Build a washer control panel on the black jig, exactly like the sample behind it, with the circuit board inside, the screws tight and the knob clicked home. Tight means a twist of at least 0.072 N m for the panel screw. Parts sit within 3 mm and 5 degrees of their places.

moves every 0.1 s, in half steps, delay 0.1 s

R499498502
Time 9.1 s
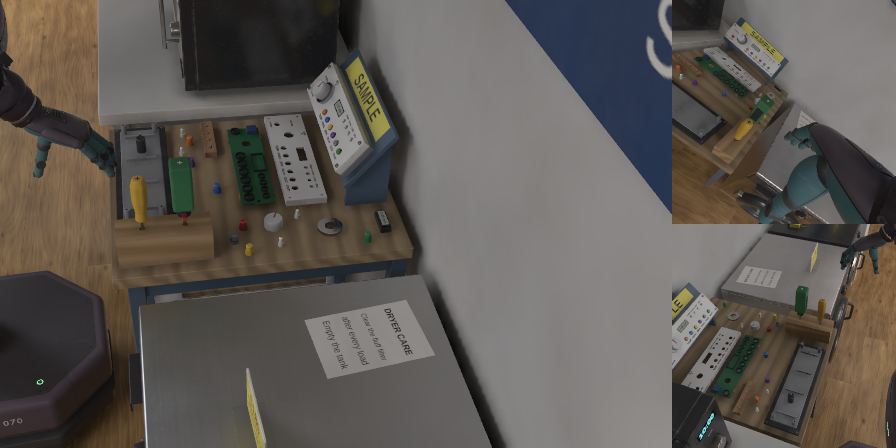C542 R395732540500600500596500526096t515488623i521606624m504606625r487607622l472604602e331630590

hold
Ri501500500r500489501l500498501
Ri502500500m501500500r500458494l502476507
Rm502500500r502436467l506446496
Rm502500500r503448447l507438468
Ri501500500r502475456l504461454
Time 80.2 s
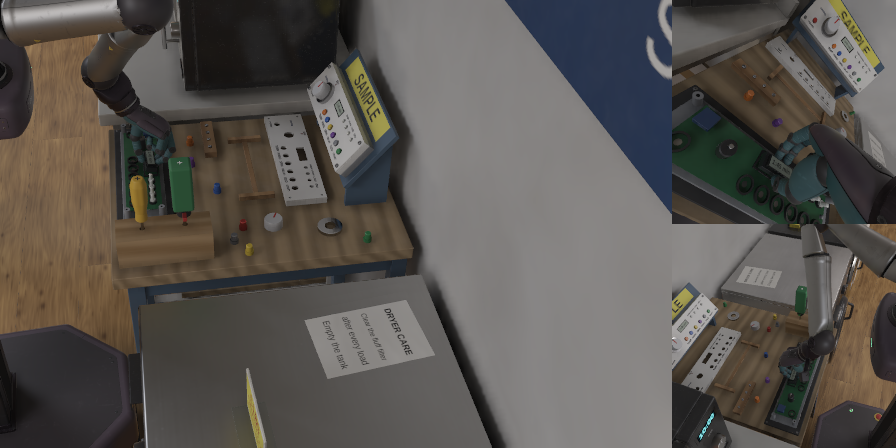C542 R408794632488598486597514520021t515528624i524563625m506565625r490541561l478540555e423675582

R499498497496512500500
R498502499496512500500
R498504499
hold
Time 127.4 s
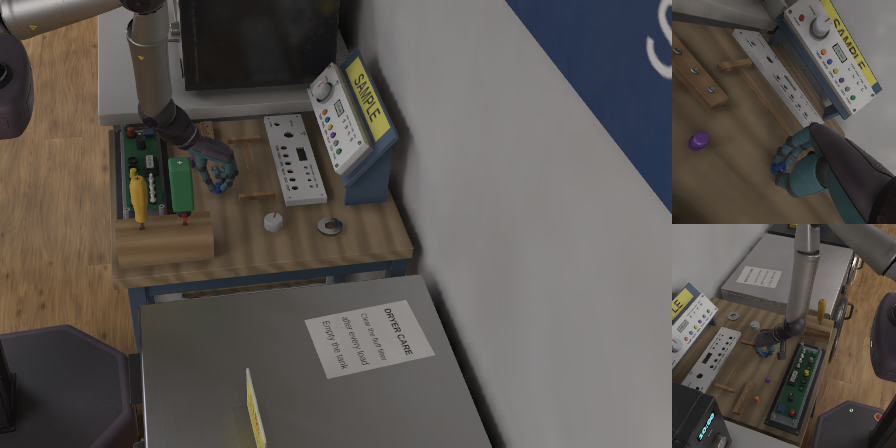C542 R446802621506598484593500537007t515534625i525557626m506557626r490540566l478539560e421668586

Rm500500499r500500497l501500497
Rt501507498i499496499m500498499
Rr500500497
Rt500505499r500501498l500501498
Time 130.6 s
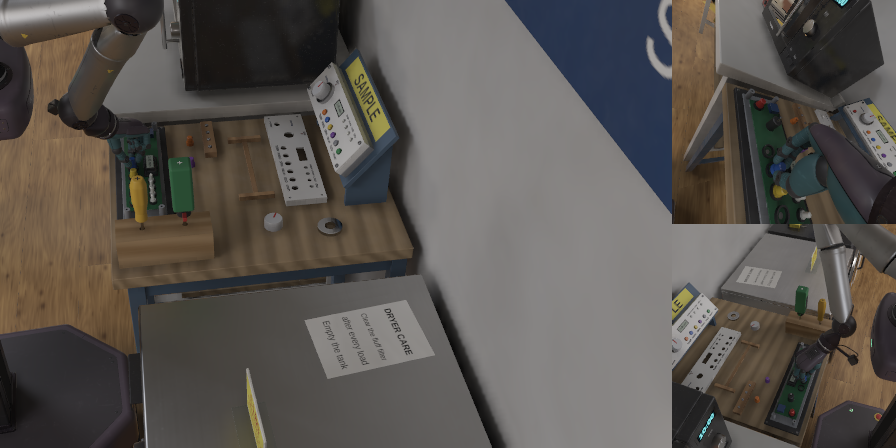C542 R397793629511599502548493588007t514535625i524556626m507558625r490541561l479540555e420671574

R498510499
R498510499
R498508499t502506499
hold
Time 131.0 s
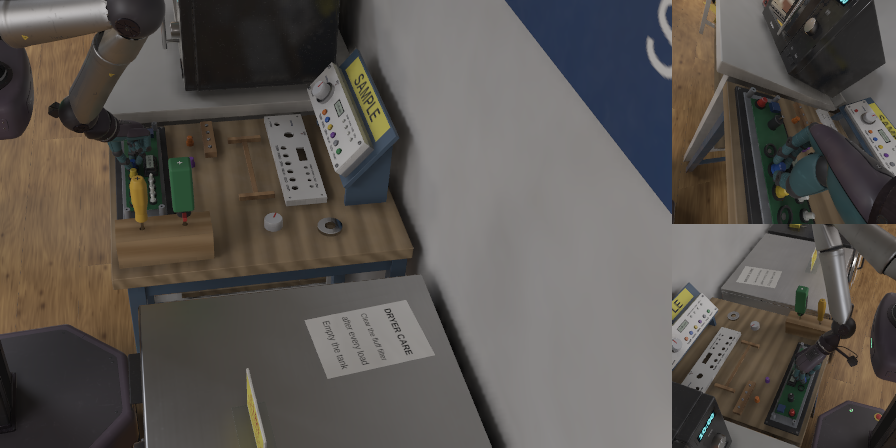C542 R397795630511599502548493588007t514535625i524556626m507558625r490541561l479540555e421673573

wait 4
R498500499
hold
hold
Rt501503499i500498499m500499499
Rt500499500i500499500m500499500
Rt500498500i500502500m500502500
Rt500496500i500504500m500505500
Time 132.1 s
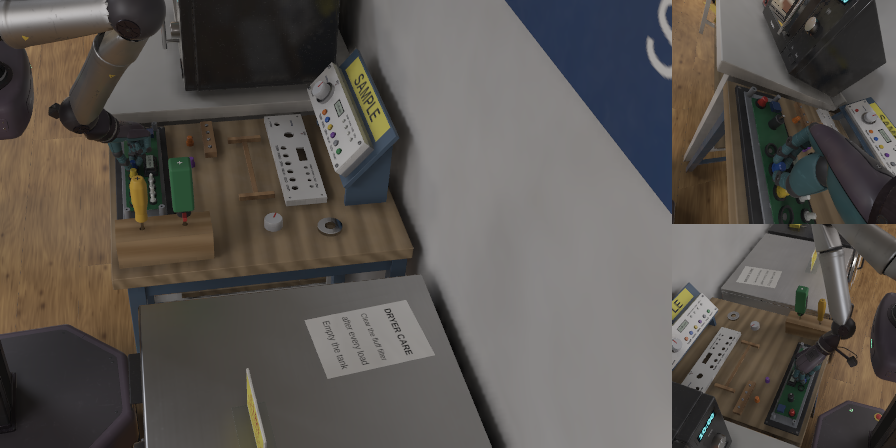C542 R397796630511599502548493588008t515534625i524557626m507558626r490541561l479540555e421673573

Rt500492500i501512500m500509500r500500501l500500501
Rt500494500i499509500m500507500r500500502l500500502
R498500499t500497499i499505499m500503500
Rr500500502l500500502
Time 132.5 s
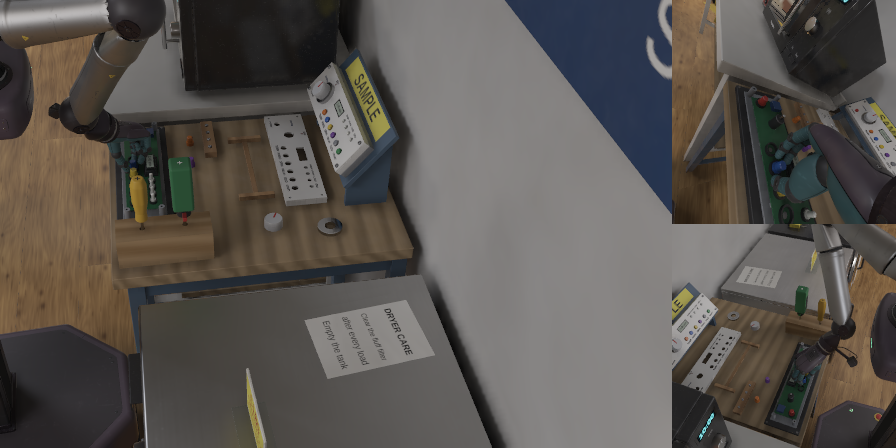C542 R397796630511599502548493588024t515528625i524567626m507566626r490541562l478540557e421674573

Ri500499500m500499500r500500502
Rt500501500i500499500r500500502
R498492499r500500502l500500501
R498480499
R502468504500498500500
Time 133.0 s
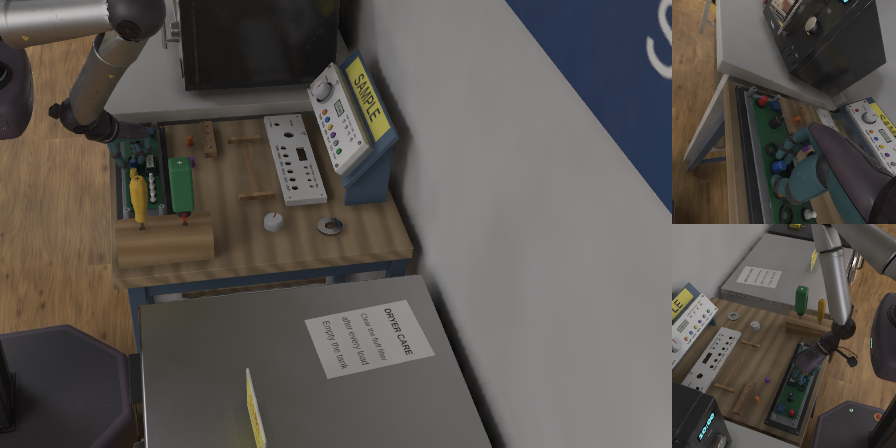C542 R397796630511599502548493588021t515529624i523565625m507565625r490541565l478540558e421673573

R508464514499494502500l501499501
R524466534498490503500t500498500i500502500m500502500
R542472557499484506500
R559480576499480506500
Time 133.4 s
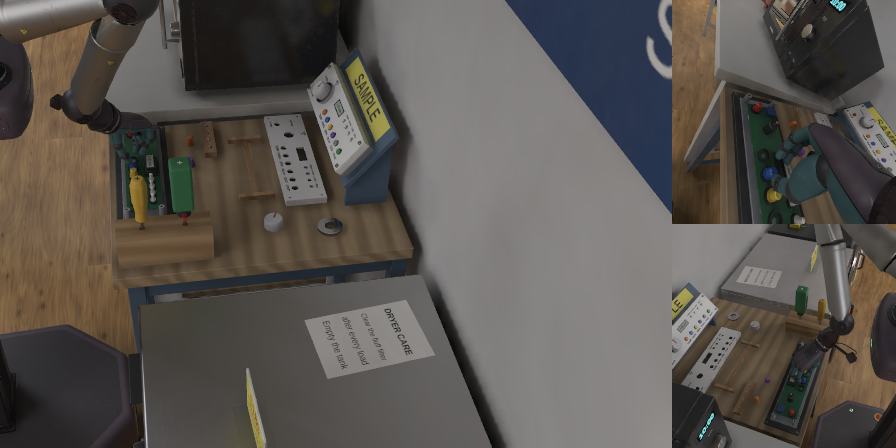C542 R399790632511599502545494589022t515529624i523565625m507565625r490541566l479539559e419665575

R567490589499476506500
R571498594497474508500
R573506595497474508500
R571514594497476508500
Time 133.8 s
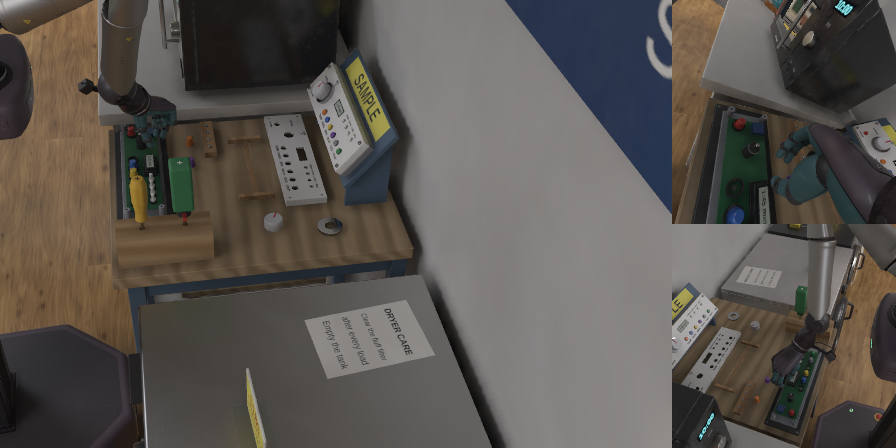C542 R410788646506600502533496594025t515527624i523567625m507567626r490541566l479539560e417658583

R567526589499476506500
R555536571499480506500
R538542549500484504500
R520534524499490502500
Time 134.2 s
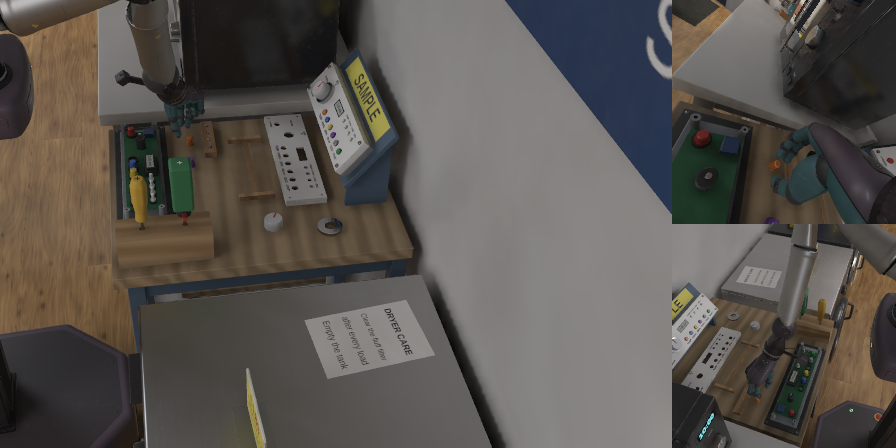C542 R422792662501600500519499598025t515527624i523567625m507567626r490541566l479539560e420665588

R508520510500494500500
hold
hold
hold
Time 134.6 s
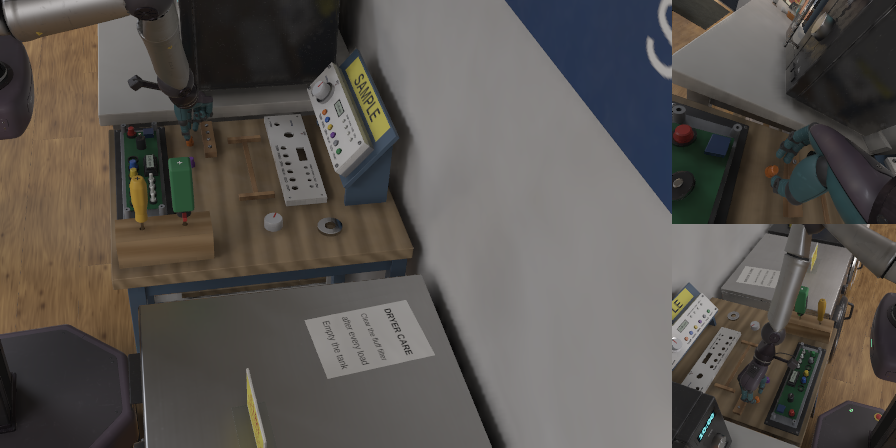C542 R425797665500600500514500599025t515527624i523567625m507567626r490541566l479539560e422672588

R498504499
R497512498502500501500
R497522498
R497526498
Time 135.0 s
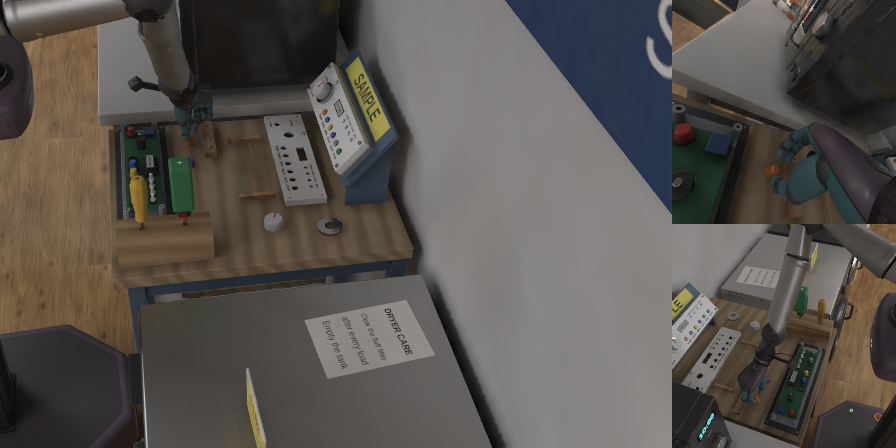C542 R425798665500600500514500599025t515527624i523567625m507567626r490541566l479539560e423673588

R498520499500500500500
hold
hold
Rt500505500i500495500m500494500
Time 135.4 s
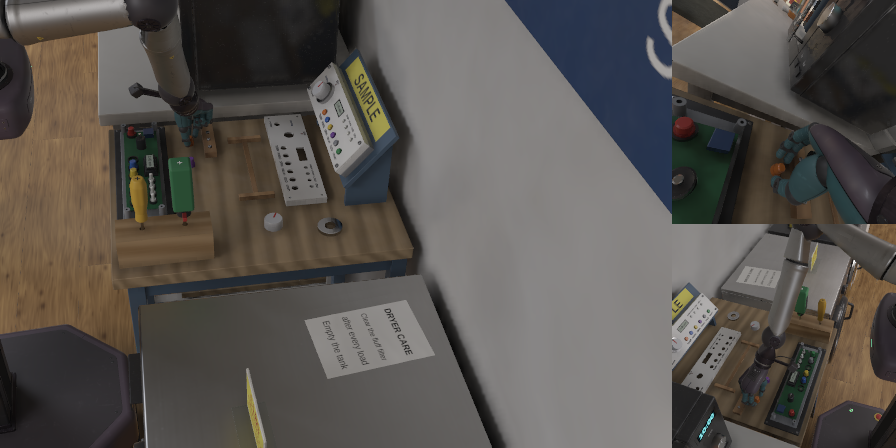C542 R425802665500600500514500599025t515527624i523567625m507567626r490541566l479539560e424677588

hold
Rt500505500i500495500m500494500
Rt500504500i500495500m500494500
Rt500504500i500495500m500494500
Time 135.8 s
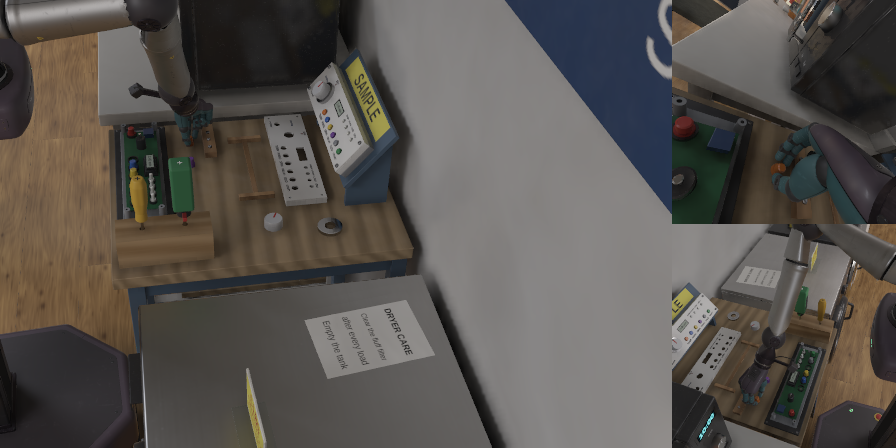C542 R424802665500600500514500599015t515532624i523562625m507562626r490541566l479539560e424677588

Rt500504500i500495500m500494500
Rt501500500i500494500m500499499
Rt500499500i500494500
Rt500503499i500499499m500497498
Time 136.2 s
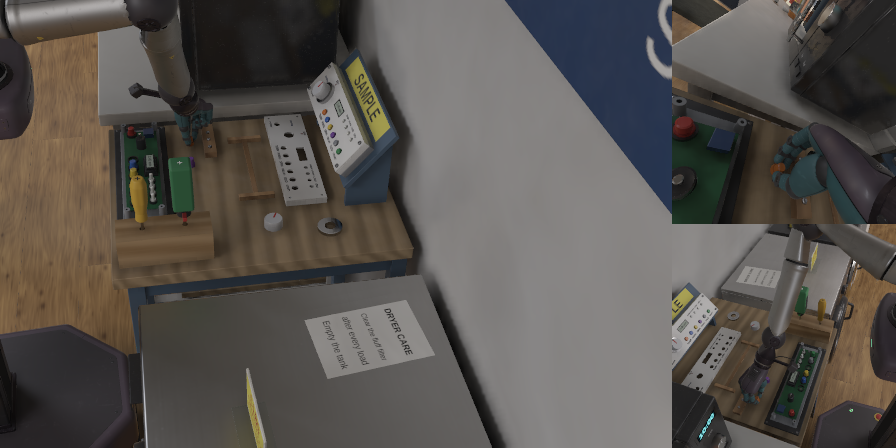C542 R425802665500600500514500599009t515533625i524557626m507557626r490541566l479539560e424677588

Rt500508498i499499499m499495499r500500499l500500499
Rr500500497l500500497
Rm500497499
Rt500505499i500498499r500500497
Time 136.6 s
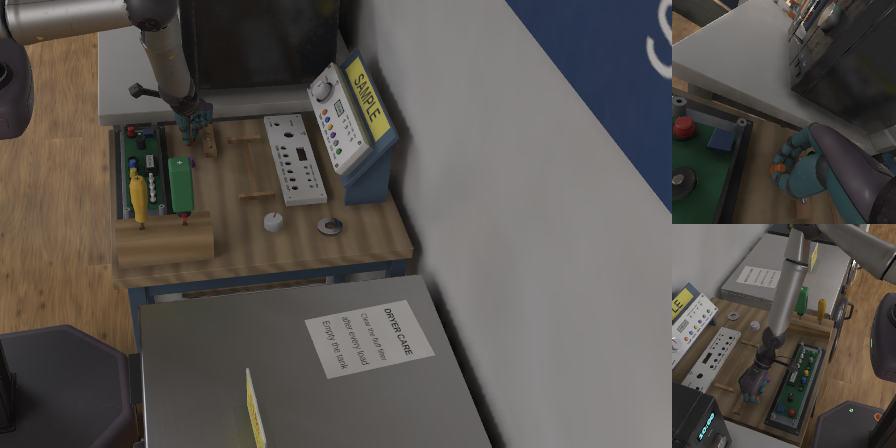C542 R425802665500600500514500599007t515534624i523556626m506556625r490541565l479539558e424677588

Rr500501498l500501498
hold
hold
R498484496500502500500
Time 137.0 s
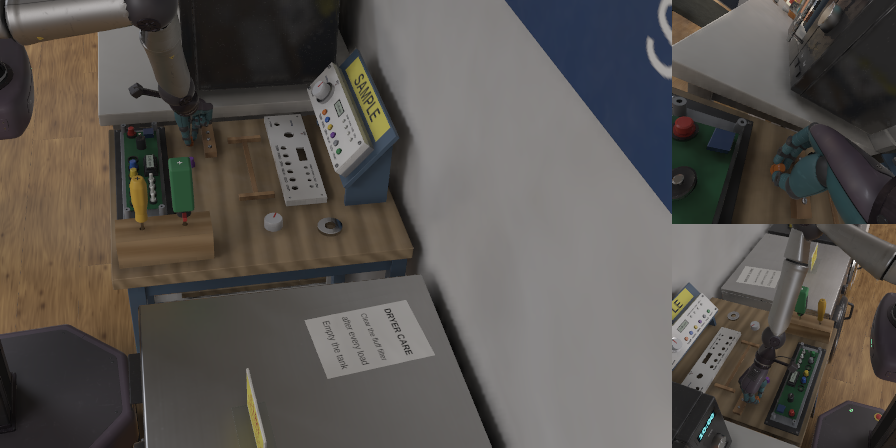C542 R425802665500600500514500599007t515534625i524556625m507556625r490541562l478540556e424677588

R493468493500506500500
R476450478500514500500
R455442458500524500500
R435440438500532500500e469410509
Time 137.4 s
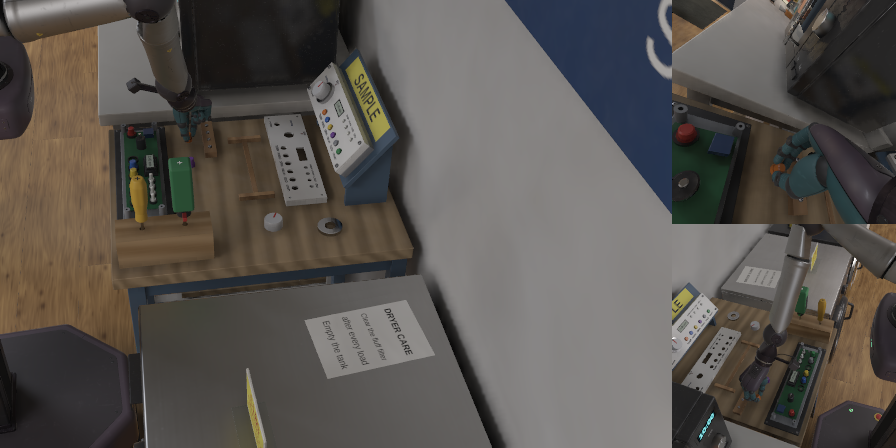C542 R423797664500600500518500598007t515534625i524556625m507556625r490541562l478540555e422671589

R420444424500538500500e466418505
R410456414500542500500e472438499
R408468410498542499500e483464494
R413492416498540499500e502500497
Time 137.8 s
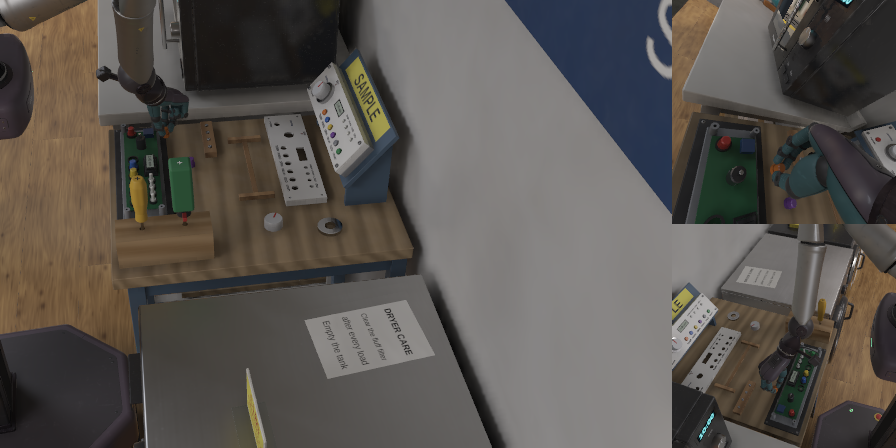C542 R411788653500600501538499592007t515534625i524556625m507556625r490541562l478540555e417657589

R427514429498534499500
R447534448499528502500
R468542468499522502500
R483534485
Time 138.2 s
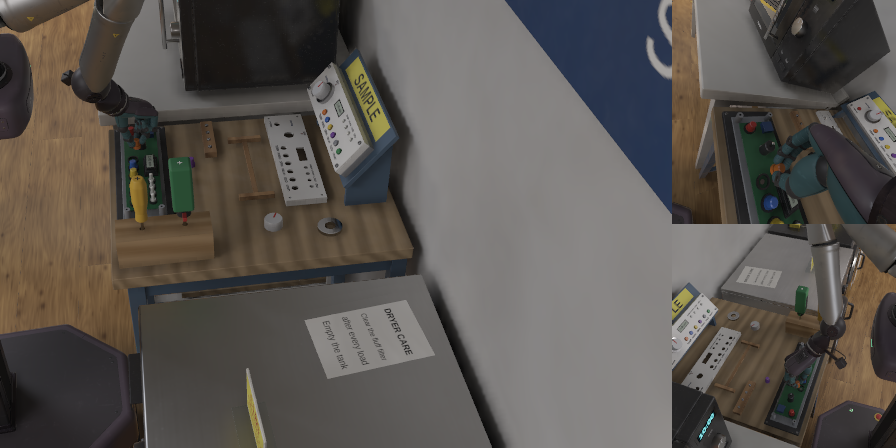C542 R398789640500600500557500582007t515534625i524556625m507556625r490541562l478540555e419661588

hold
hold
hold
hold
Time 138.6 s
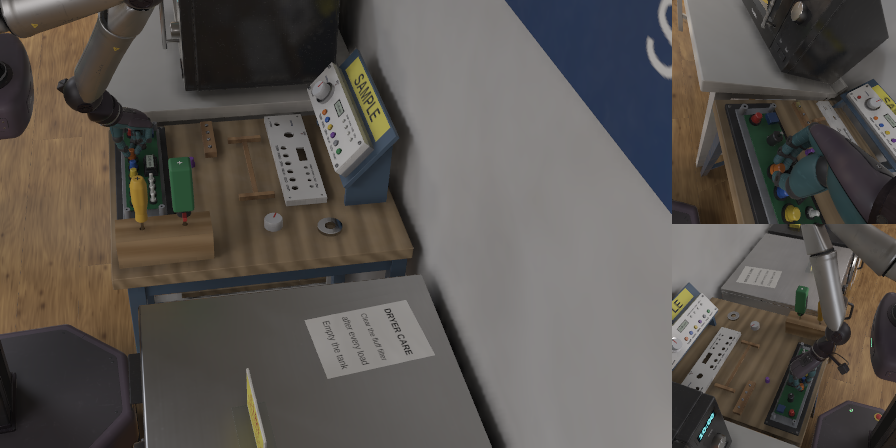C542 R396793638500600500562500579007t515534625i524556625m507556625r490541562l478540555e421667589

R500500500496500495500
R500502500494500491500
R498508499
R498514499
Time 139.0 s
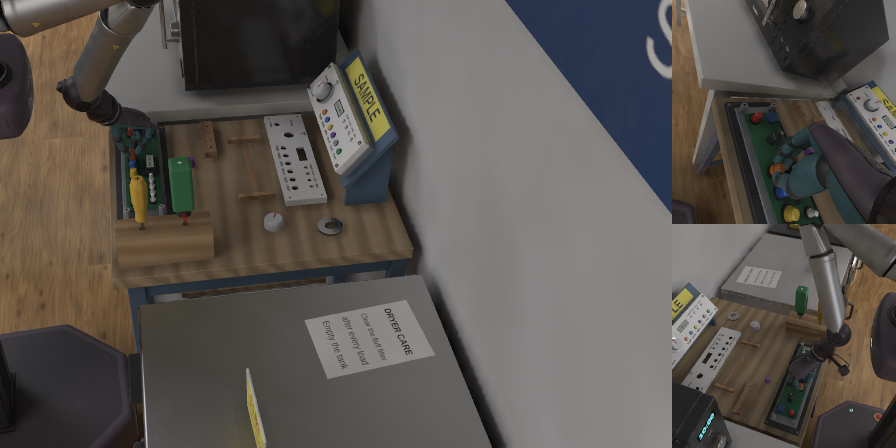C542 R396793638503600498562500579007t515534625i524556625m507556625r490541562l478540555e421667591

hold
hold
hold
Ri500499500m499496499r500500499
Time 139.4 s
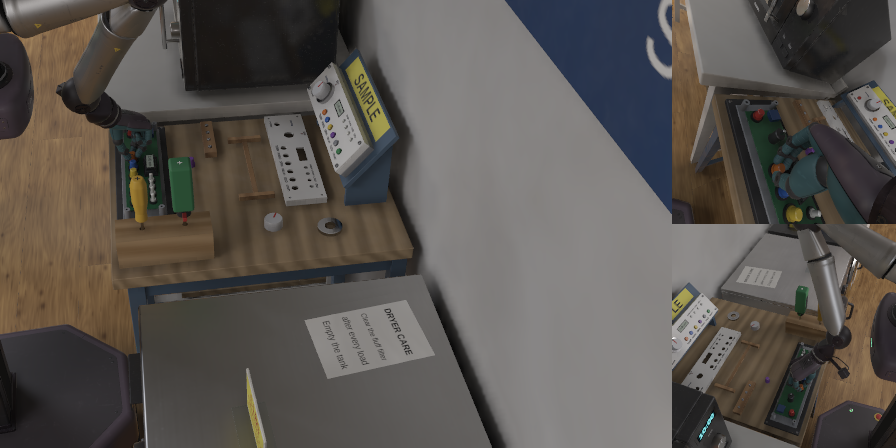C542 R396795638503600497562500579007t515534625i524556625m507556625r490541562l478540555e422670593

hold
hold
Rt500503499i500499500m500498499
Rt499500500i500500499m501500500r500500501
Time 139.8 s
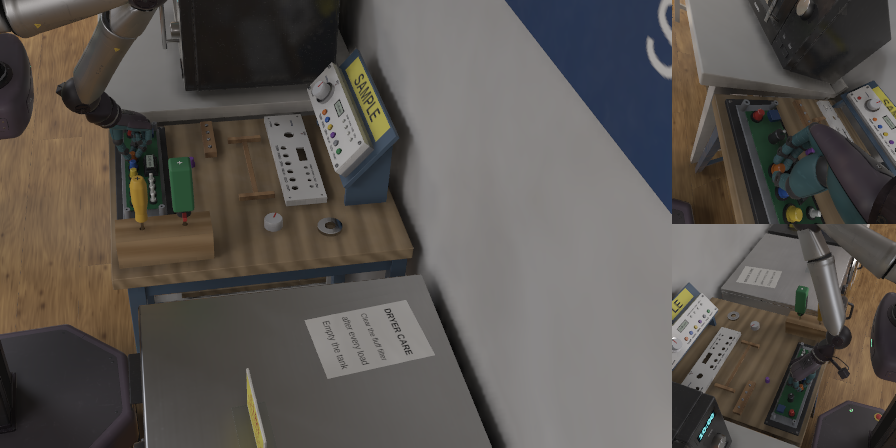C542 R396795638503600497562500579007t515534625i524556625m506556626r490541561l478540555e422670593

Rt500498500i500502500m501503500
Rt500496500i500505500m500505500
Rt500493499i500509500m500510499r500500501l500500501
Rt500495500m500508500r500500502l500500502
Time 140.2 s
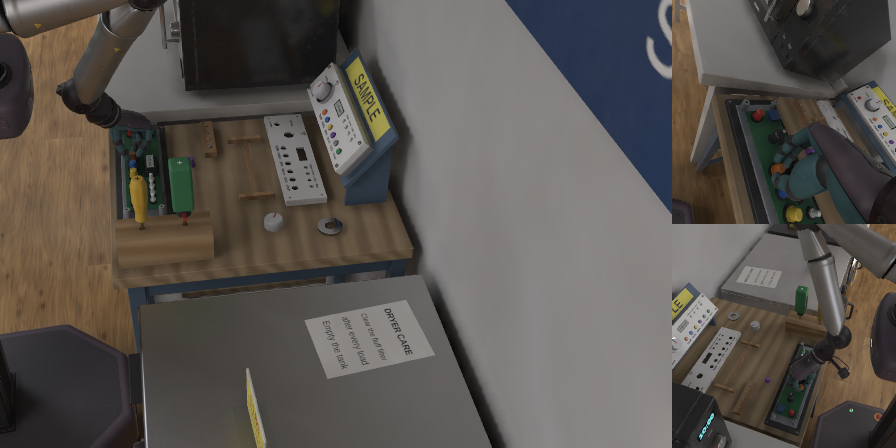C542 R396795638503600497562500579013t515531625i524559625m507559625r490541562l478540555e422670593

Rt500498500m500505500
Rr500500502l500500502
R498492499r500500502
R498478499t500501500
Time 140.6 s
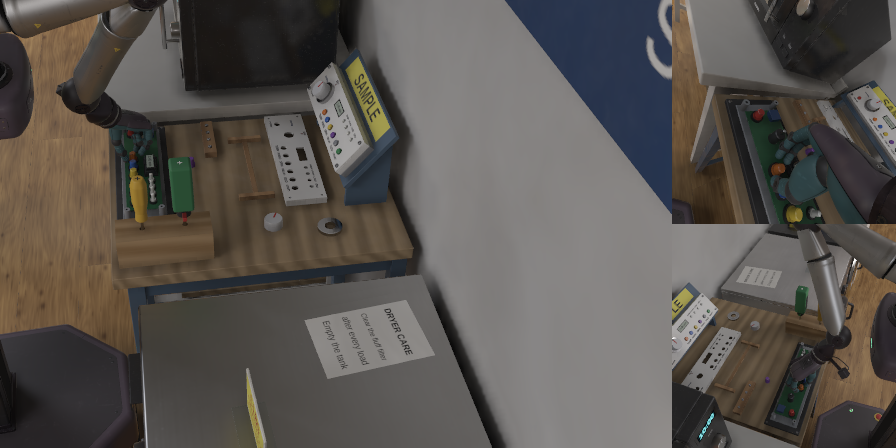C542 R396795638503600497562500579023t515527625i524565625m507566625r490541564l478540558e422670593

R506466499500506500500r500499501l500500501
R518464502500516500500r500499501
R539472505502528501500t500499500i500501500m500501500
R557482510502536501500l501499501
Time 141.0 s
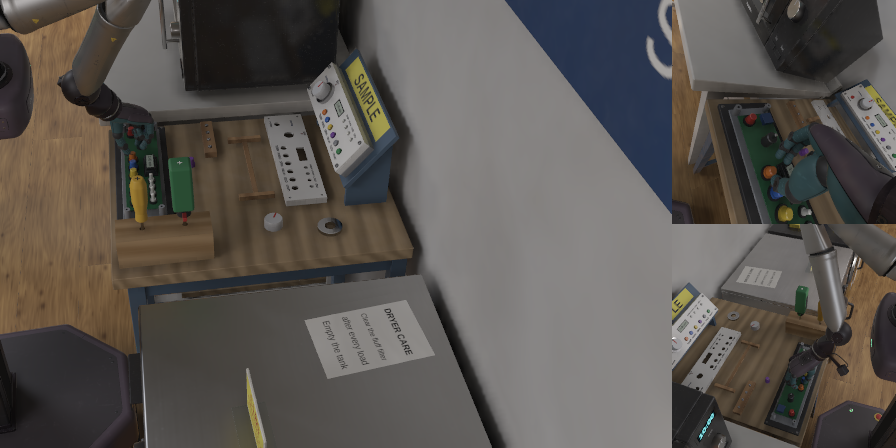C542 R398790638503600497566500575022t515528625i524565625m507566625r490540566l478540559e420664593

R573494512502542501500e492482505
R576502514503544502500e497492505
R579508513503546502500e500502507
R577512512502546501500e503508514
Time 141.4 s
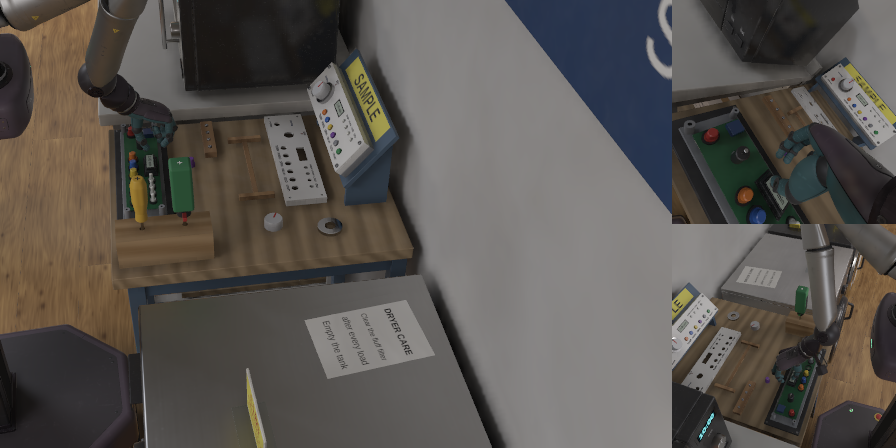C542 R410789641501600498582500557024t515527625i524566625m507567625r490540566l479539559e418660594

R574518513502546501500e506516518
R571524514503544499500e509524524
R559528511503540499500e510530522
R543530506503532499500
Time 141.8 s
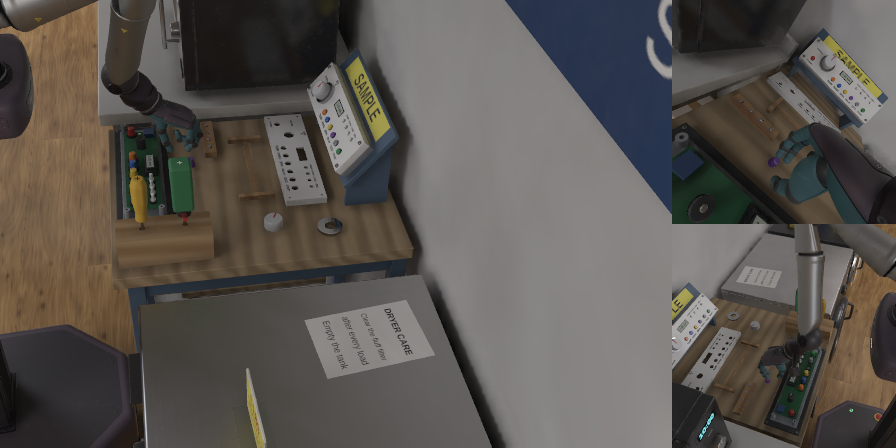C542 R423793643500600499595500533024t515527625i524566625m507567625r490540566l479539559e419663596

R524524503501522498500
hold
R503504499500504500500
hold
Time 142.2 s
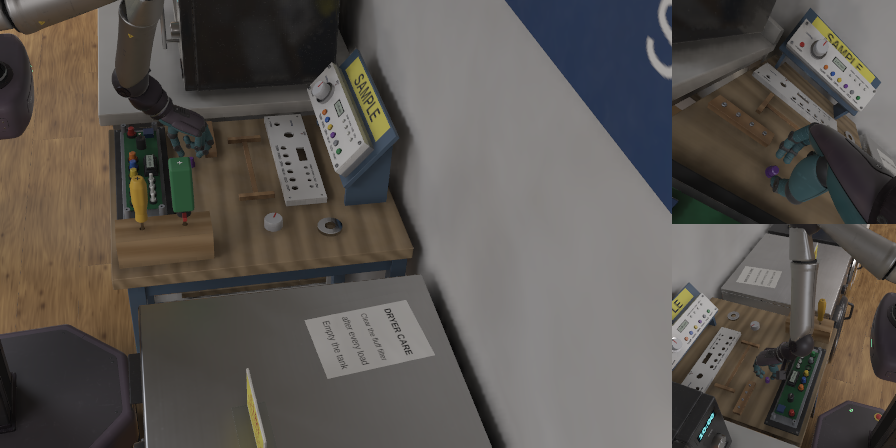C542 R428797644500600500598500520024t515527625i524566625m507567625r490540566l479539559e421667599

hold
hold
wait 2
R499506497
R498514496
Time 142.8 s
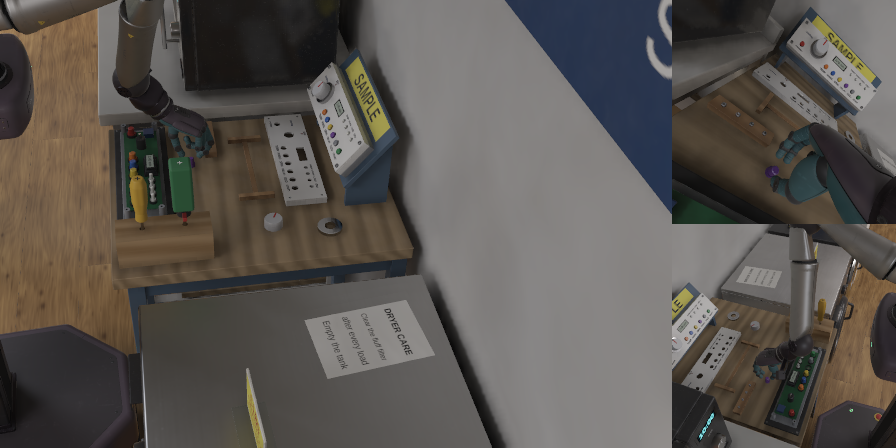C542 R428797644500600500598500520024t515527625i524566625m507567625r490540566l479539559e421667599

R498524496
R499528497
R498522499
hold
